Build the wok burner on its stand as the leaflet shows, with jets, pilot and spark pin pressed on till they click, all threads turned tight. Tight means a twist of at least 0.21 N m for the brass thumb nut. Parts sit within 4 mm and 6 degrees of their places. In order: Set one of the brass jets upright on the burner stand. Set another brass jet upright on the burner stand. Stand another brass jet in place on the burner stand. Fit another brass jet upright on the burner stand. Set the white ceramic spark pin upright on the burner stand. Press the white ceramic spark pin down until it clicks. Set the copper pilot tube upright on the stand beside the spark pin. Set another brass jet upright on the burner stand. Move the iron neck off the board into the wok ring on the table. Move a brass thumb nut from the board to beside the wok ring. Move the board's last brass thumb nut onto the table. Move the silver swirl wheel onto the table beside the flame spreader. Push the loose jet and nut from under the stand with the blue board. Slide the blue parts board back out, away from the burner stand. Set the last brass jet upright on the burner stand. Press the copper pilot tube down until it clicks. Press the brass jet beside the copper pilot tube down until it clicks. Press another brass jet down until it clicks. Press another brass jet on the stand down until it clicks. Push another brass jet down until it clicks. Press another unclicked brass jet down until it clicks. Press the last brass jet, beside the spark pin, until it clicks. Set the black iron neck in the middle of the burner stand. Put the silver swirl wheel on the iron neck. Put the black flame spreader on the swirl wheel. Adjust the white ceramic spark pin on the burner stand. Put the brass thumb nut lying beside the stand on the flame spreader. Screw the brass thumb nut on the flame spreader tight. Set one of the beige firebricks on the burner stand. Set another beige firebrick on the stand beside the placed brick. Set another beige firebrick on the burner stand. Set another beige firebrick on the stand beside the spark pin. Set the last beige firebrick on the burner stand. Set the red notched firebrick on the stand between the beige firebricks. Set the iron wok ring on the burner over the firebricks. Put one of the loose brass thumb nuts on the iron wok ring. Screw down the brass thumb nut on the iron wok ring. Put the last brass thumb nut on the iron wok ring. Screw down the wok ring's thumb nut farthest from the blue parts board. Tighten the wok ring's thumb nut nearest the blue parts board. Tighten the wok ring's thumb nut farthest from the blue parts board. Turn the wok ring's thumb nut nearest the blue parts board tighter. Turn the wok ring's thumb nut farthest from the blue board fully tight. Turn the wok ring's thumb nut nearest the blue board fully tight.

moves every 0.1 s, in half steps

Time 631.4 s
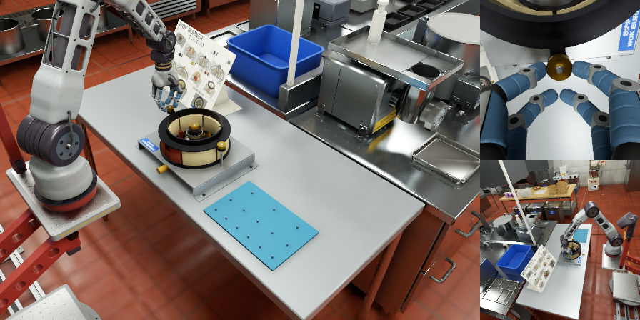C540 R440715583500600500423500436026t518479647i518521647m482506647r482490647e409585525

Rr500505500
Rt500510496i500486495m500487493r500512494
Rt500529486i500461478m500463473r500535475
Rt500542472i500445456m500449448r500549451
Rt500545467i500443448m500448440r500551444
Rt500544468r500550445
